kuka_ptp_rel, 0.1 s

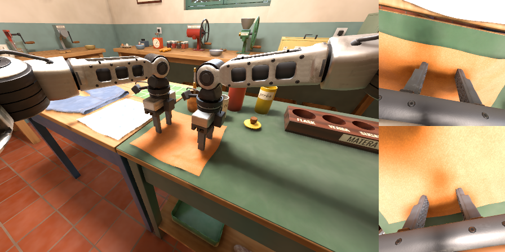R joints 111 14 -111 84 113 -77 1, 469 -31 813, 0 1 -100, 89 -46 0, 50. L joints 102 21 -102 67 103 -87 -72, 547 120 813, 0 0 -100, 89 -46 0, 50. Torso joints 225. Base. Head 3 36. Camera 127 4 1114, 81 4 -58, 5 -100 0

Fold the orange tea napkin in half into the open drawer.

R: PTP_REL {A1 0.14, A2 -0.12, A3 -0.04, A4 0.05, A5 -0.10, A6 -0.11, A7 0.18}
R: GRIP(41.9)
L: PTP_REL {A1 0.08, A2 0.01, A3 0.01, A4 0.09, A5 -0.04, A6 -0.04, A7 0.08}
L: GRIP(41.9)
